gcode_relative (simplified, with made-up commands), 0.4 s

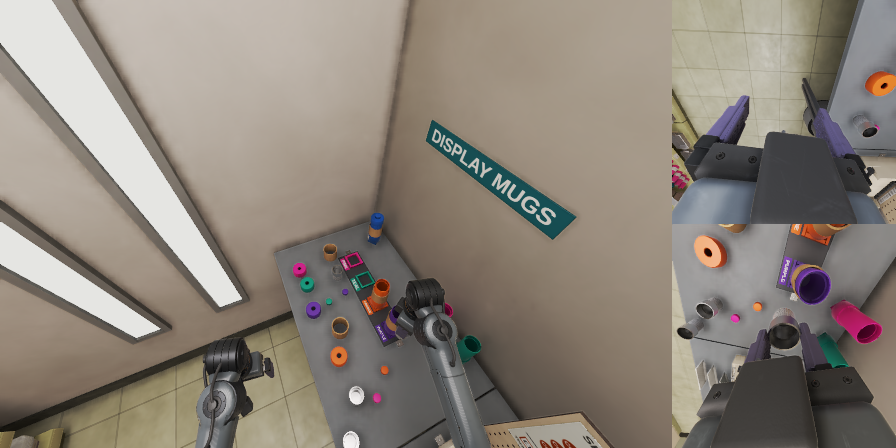R 440 -288 1047, 0 0 -100, 58 -81 0, 44. L 432 167 1009, 0 0 -100, 0 -100 0, 94. Base. Head -15 48. Camera 236 -20 1798, 64 -17 -75, -25 -97 0

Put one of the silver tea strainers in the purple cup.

T1 G91 G1 X56.1 Y-18.8 Z8.7 A0.0 B0.0 C0.0 S40.8
